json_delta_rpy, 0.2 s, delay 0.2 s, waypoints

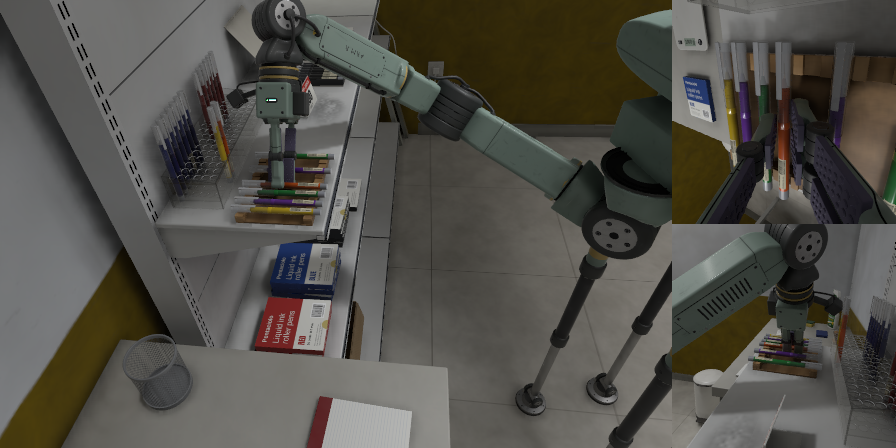R 805 -114 259, 16 50 -85, -26 -81 -53, 12. Base. Camera 786 532 728, -8 -73 -68, -98 17 -7

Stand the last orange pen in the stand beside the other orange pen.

{"arm": {"position": {"x": -0.4, "y": 0.8, "z": 0.7}, "rotation": {"roll": -0.4, "pitch": -0.7, "yaw": -0.4}, "grip": 0.06}, "base": {"forward": -0.1, "left": -0.3, "turn_left": 0.0}}
